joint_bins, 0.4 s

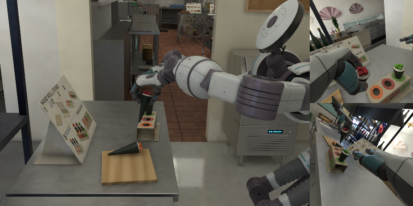R joints 63 59 -6 110 95 -64 -26, 721 -328 138, 27 32 -91, 58 70 42, 59, tips 89 108 107, 47 180 116, 8 194 121. L joints 145 53 -101 120 65 -46 72, 745 58 202, 12 -37 -92, -95 23 -22, 32, tips 22 -29 153, 30 -82 155, 6 -81 154. Torso joints 282. Base. Camera 673 1485 660, 2 -95 -31, -100 -3 2

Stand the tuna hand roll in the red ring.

129 128 128 128 128 128 128 125 128 128 128 128 128 128 128 128 128 116 106 141 127 112 108 209 37 128 128 128 128 128 128 128 128 128 127 128 128 128
